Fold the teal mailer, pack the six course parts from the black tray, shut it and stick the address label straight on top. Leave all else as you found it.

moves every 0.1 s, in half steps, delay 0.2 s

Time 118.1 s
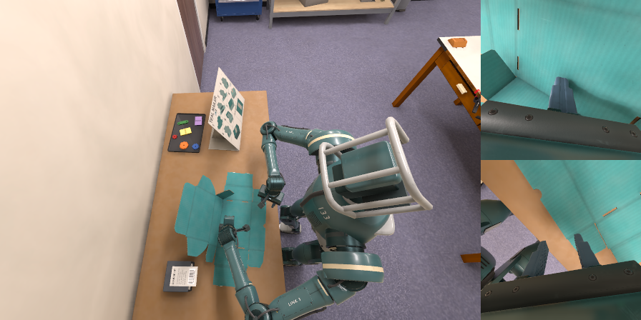C562 R529760320497600497402498521045e522718395 L477778308498588548494547412000e509705218

R502502496
hold
hold
hold
R496502500
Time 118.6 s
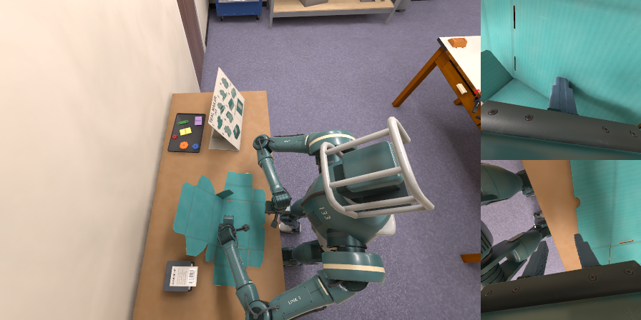C562 R532760315499600501400499508045e519718387 L477778308497588548494548412000e509705219

R494502500
hold
hold
R496506502
R496532502498500498500
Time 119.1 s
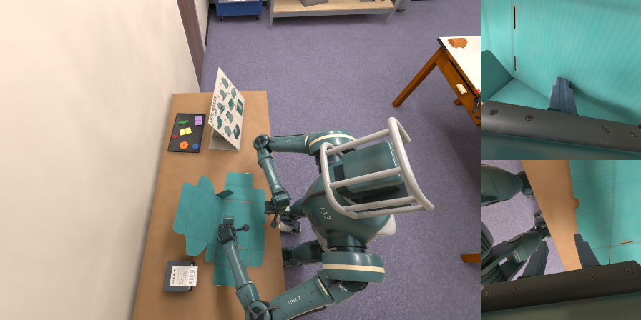C562 R532760315500600501400499508045e519718388 L477778308497588548494548412000e509705219

R496560500498500496500
R498572500498500496500
R498568500
R498552500
R494536500
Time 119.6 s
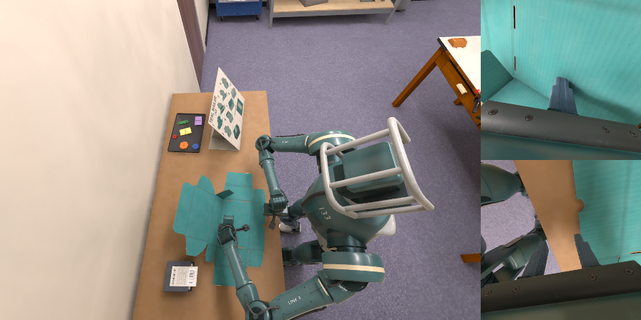C562 R531774315502600500400502508045e523723390 L477778308497588548494548412000e509705219

R482520501500500498500
R472508502
R472502502
hold
R480500501
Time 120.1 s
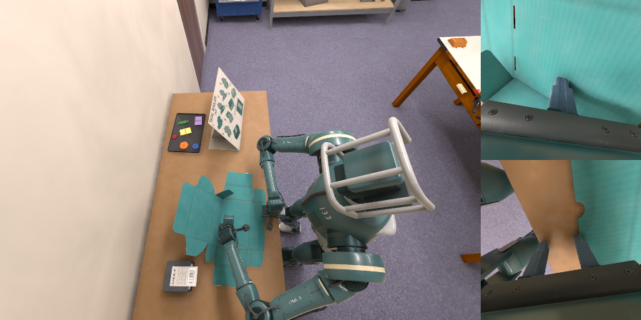C562 R529778315504600500400504508044e524724390 L476778308497588548493548412000e509705219

R484498501
R484496501
R486494501
R488490501
R488486501
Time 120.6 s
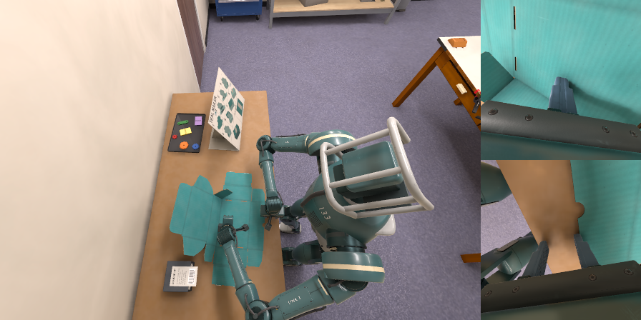C562 R529778316504600500400504508044e524723390 L476778308496588548493548412000e509705219

R488482501498500504500
R486480501500500506500
R484476501500500508500
R482472499501500510500
R478468499499500510500
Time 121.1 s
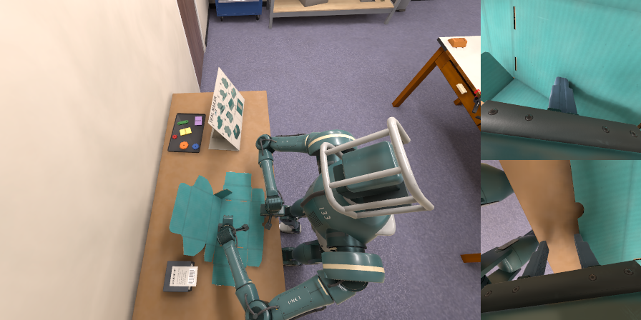C562 R528774316502600500400502508044e523722390 L475778308496588548494548412000e509705219

R474468502499500512500
R468470502501500512500
R468470502501500514500
R480470499501500524500
R496474498502500534500
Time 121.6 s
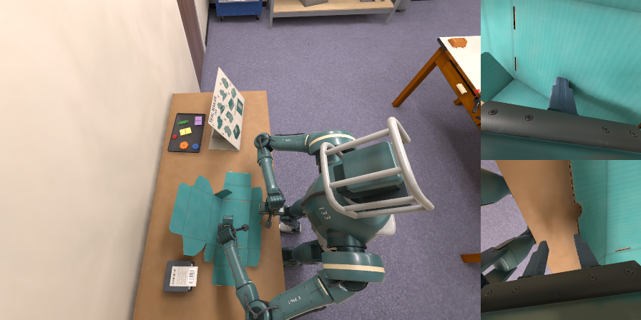C562 R524766316494600500401494508044e520718390 L475778308496587548494548412000e509705219

R500486500502500540500e480480475
R496506502502500540500e476472471
R486530503503500544500e474470460
R480548501503500546500e475476447
R466544502503500542500e479478451
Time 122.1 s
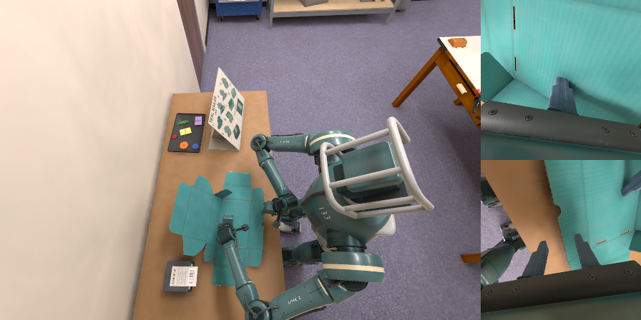C562 R522766316460591503409460508045e515712383 L475778308496588548494548412000e509705219

R454528505502500532500e482472467
R454498509e481454489
R463474510500500500495e485448513
R467462514499500488500
R463462518499500482485
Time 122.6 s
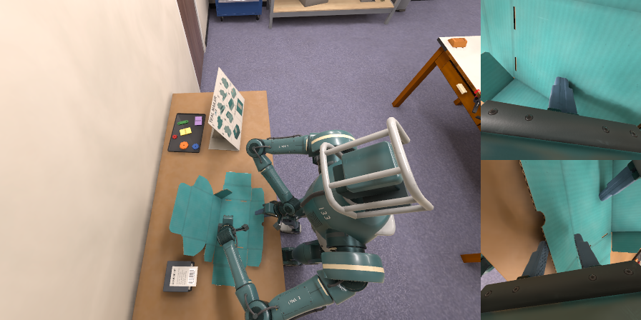C562 R513769317440580504420440507043e510703377 L475778308496587548494548413000e509705219

R457468523497500478500
R453474525493500476500
R449484525491498481500
R445492523489498487500
R441502522492500494500
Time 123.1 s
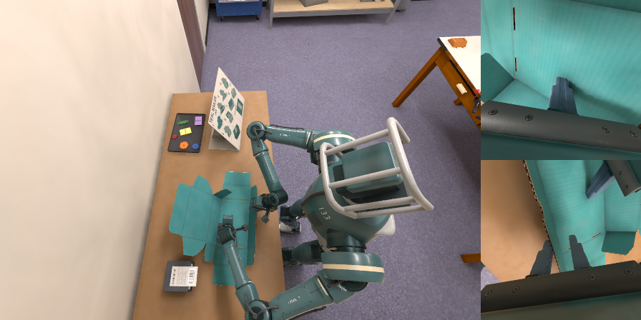C562 R502761323456590498410457509029e512692393 L475778309496587549494548413000e509705219

R441510520492502498500
R445522513492500500500
R448532509494500502500
R456540507494500502500
R466544506496500500500
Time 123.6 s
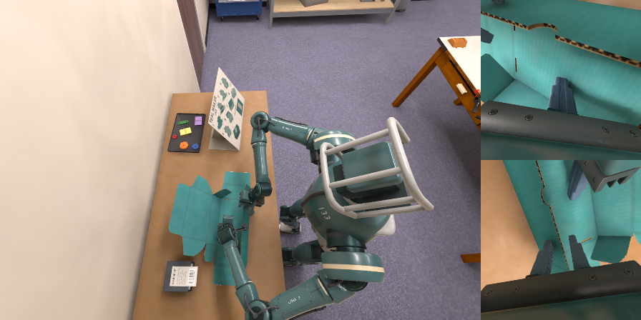C562 R490764326457590492410458512028e516692401 L475778309496587549494548413000e509705219

R480534503
hold
hold
hold
hold
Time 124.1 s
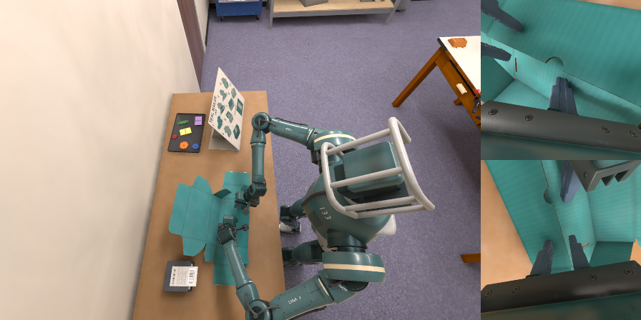C562 R486768326457590491410459513028e516694401 L475778309495587549493548413000e509706219

hold
R494514504498500498500
R513488513494500494500
R534462524489498489500e525470547
R550448533485498487500
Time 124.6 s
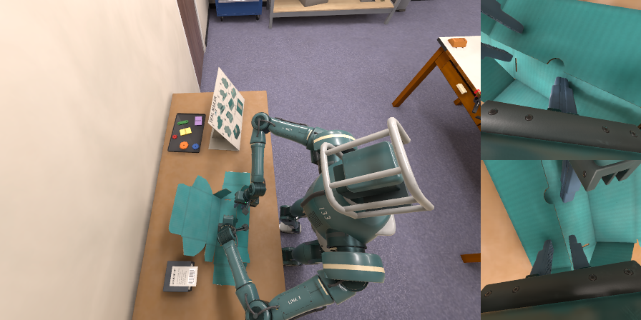C562 R487767327459590489409460513028e517693403 L475778309496587549493549413000e509706219

R560450536481496487472
R569470540481492487500
R575488542483488489500
R579502541483486491500
R579512541484486493500
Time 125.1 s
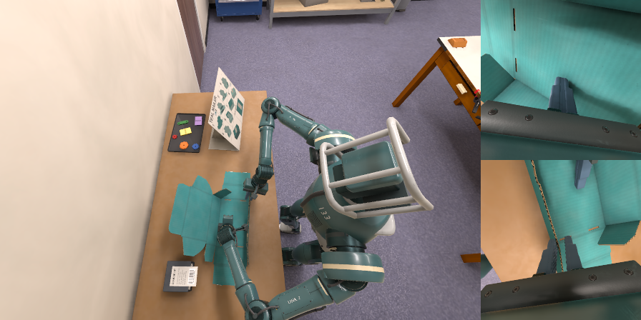C562 R503757336470591473405472513006e532687422 L475778309496587549494548413000e509705219

R569526542482486495500
R553540545480486497500
R533556548478486499500
R515562547480486499500e564498524
R478544531486492501500e512492505
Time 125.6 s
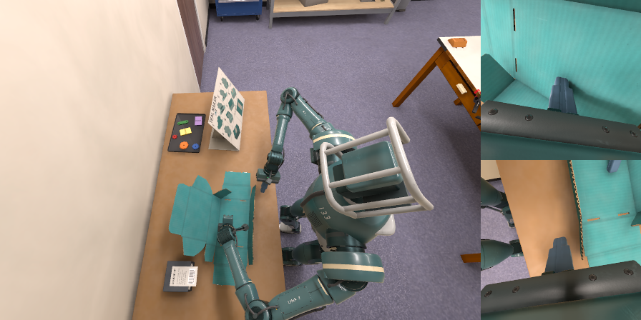C562 R520767349478585453403477504000e557689437 L475778309496587549493548413000e509705219

R441518514
R426504504
R424502503502500500500
R428500494
R431506484
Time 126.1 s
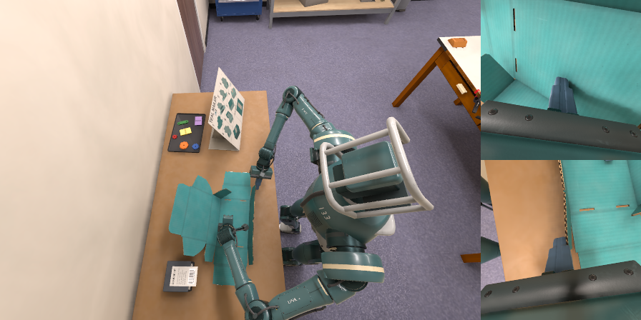C562 R505770352478583449403476502000e553687435 L475778309496587549493548413000e509705219

R438508464
R451498447e436500462
R468494438
R484494433502500500500
R504496432508498496500
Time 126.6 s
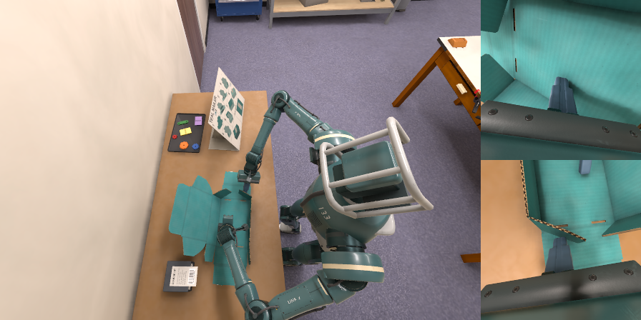C562 R493770341479583449403477502000e538688427 L475778309496587549493548413000e509705219

R518496437514496493500
R514498461510496495500
R501496488504498498500
R473480514504502496500
R447458525510506491500
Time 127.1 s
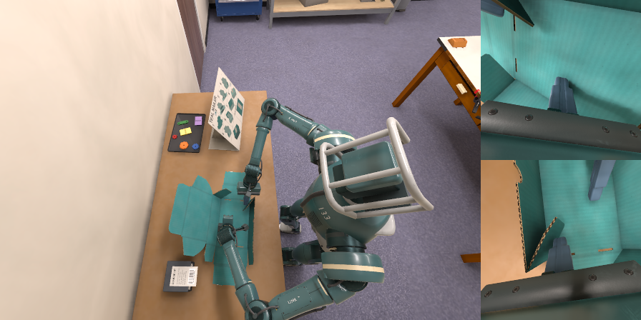C562 R495768331483588455402480499000e529689418 L475778309496587549493548413000e509705219

R445436525523510483500
R462424526536514474540e463428458
R468422536541514476540e467426456
R469434548537512480540
R478464537523506487540
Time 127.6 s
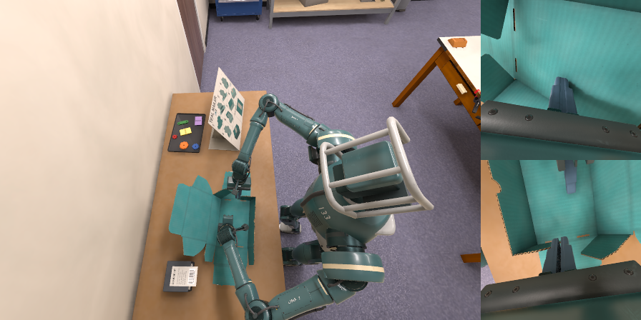C562 R485752337494597476400495505012e523674412 L475778309496587549493548413000e509705219

R491490515510502495540
R498506502502500500540
R498506500500500500540
R498504500500500500540
R498502500500500500540
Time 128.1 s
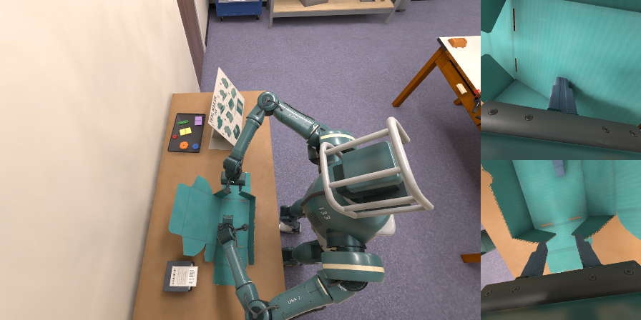C562 R483748342499599486400500508057e521671410 L475778309496587549493548413000e509705219

R498502500500500500540
R498502500500500500535
hold
hold
R500502500
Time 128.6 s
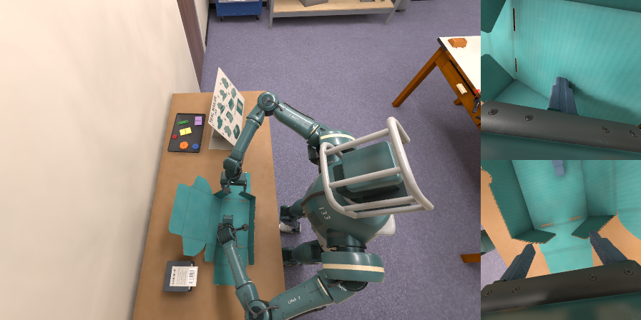C562 R483748342499599486400500508102e521671409 L475778309496587549493548413000e509705219

hold
R500502500
hold
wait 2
R482518503506502492500
R468534508511504485500
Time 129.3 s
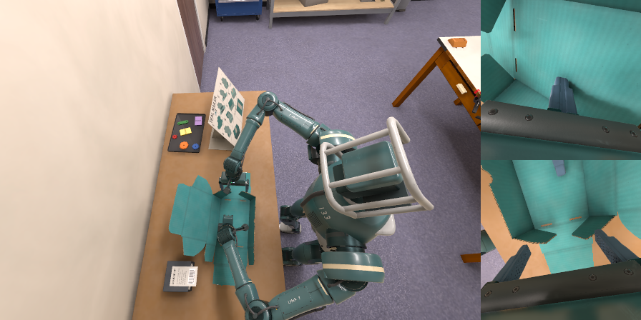C562 R483748342499599486400500508110e521671410 L475778309496587549493548413000e509705219

R472540506509504483500
R488534501505502486500
R508522498502498492500
R524512495500496496500
R534512494500494494500
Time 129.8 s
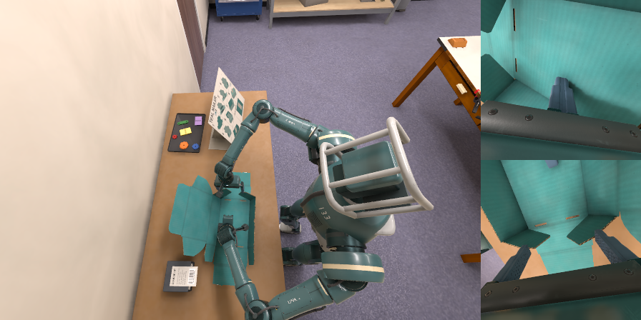C562 R479755342510599492401511510110e516675403 L475778309496587549493548413000e509705219

R532514494500492494500
R520518495500494504500
R508520496501496516482
R498520496
R494514494498500504474
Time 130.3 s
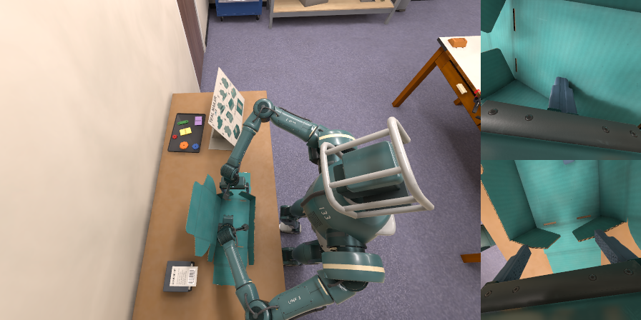C562 R485757341505600493400505506104e517675405 L475778309496587549493548413000e509705219

R494518492
R494520492500502500479
R494522492500502502500
R494524492500502504493
R494528492498502504500
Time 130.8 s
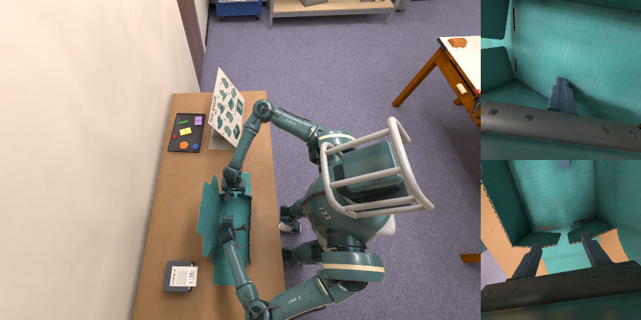C562 R483759340502600493400503507063e517676403 L475778309496587549493548413000e509705219

R496530494
R498532498500500500500
R498532500
hold
hold
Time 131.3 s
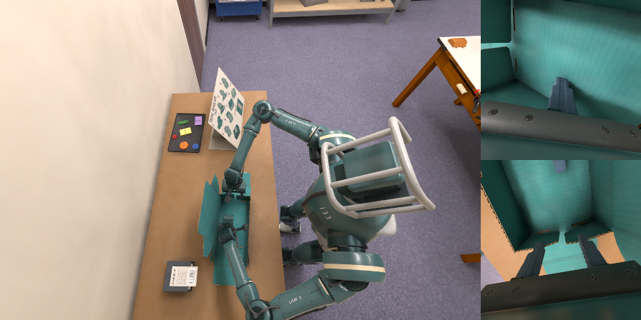C562 R483759338498600493400499508058e516676402 L475778309495587549493548413000e509705219

L514486469
L516450439496496494500
R496502500500500500503 L492504508502500500500
R496502500500500500503
R496506500498500498497
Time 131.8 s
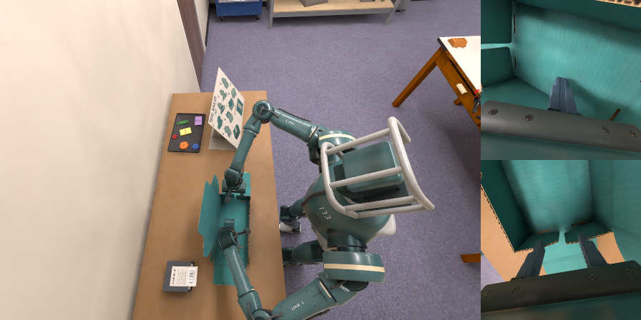C562 R483759338498600494400499508061e516675403 L476774304495587548495548413000e511703214

L500500498
hold
hold
R502508500500500500503
R504516500500498500500
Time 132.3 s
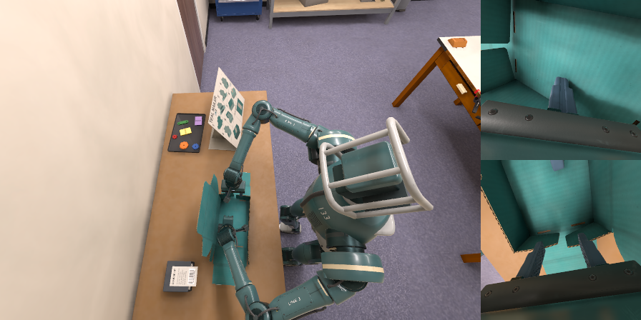C562 R482759338499600493400499508057e516675403 L476777308497587549493548413000e510705218

R506526502500498498500 L500496494
R508528502 L506472468500498500500
L510446435502490498500
R504520502 L507450409506466494500
L498472396511440489500
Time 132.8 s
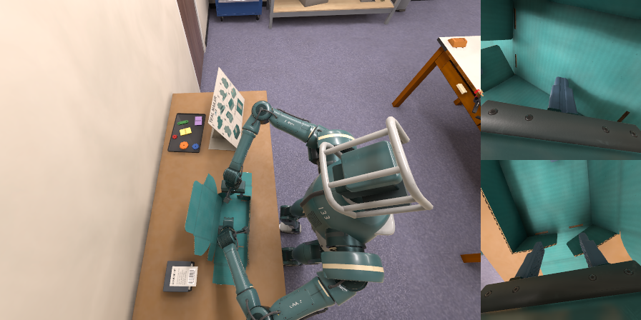C562 R482760338500600493400501508060e516676402 L477771301495587549496549413000e512702211

L489490388513428487500
L483498389515430487500
L471508392521442489500e570488438
L461516392527454490500
L452524399530462492500
